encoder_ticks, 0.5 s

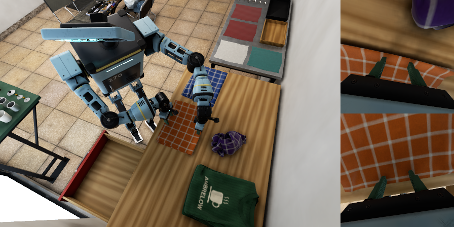R joints 87 -4 -84 83 56 -89 50, 439 118 828, 13 8 -99, 55 -83 0, 61. L joints 103 29 -95 62 87 -77 68, 619 238 833, 0 -1 -100, 55 -83 1, 59. Torso joints 435. Base. Camera 937 -148 1852, -44 25 -86, 56 82 -5
3037,2008,1098,2991,2681,1041,2617,61,3223,2373,963,2758,3038,1177,2822,59,435,0,0,2048

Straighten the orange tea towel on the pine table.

3023,2001,1089,2958,2674,1060,2599,57,3199,2361,964,2733,3028,1197,2811,59,435,0,0,2048
